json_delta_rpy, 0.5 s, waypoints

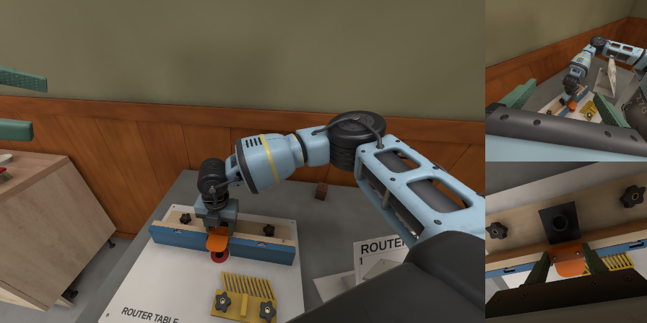R 435 -78 112, 1 0 -100, -50 -87 0, 60. L 401 140 526, 25 -88 -40, -96 -17 -21, 110. Base. Camera 105 -30 592, 77 -28 -57, -34 -94 0

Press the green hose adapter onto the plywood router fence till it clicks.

{"right": {"position": {"x": -0.3, "y": -0.9, "z": 58.6}, "grip": 0.67}, "left": {"position": {"x": 0.2, "y": -0.2, "z": 0.3}}, "base": {"forward": 0.0, "left": -0.1, "turn_left": 0.0}}
